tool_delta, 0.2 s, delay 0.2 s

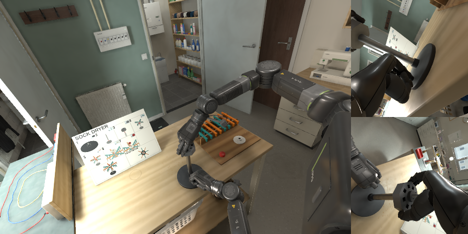R -27 539 534, -29 93 21, -60 -1 -80, 74, tips 15 3 124, 24 92 125, 6 92 125, -11 43 56, -22 42 51. L -17 738 479, -65 74 19, 37 52 -77, 0, tips 21 -44 80, 17 -51 125, 6 -43 75, -10 -40 66, -22 -38 60. Base. Camera 758, -8 56 82, 99 15 0

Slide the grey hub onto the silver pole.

R478495447500500501513t500492500i500507500m500506500r500499503l500499501 L503506506498500501500t500500500i501503498m500500501r500500500l500500500 B500500500
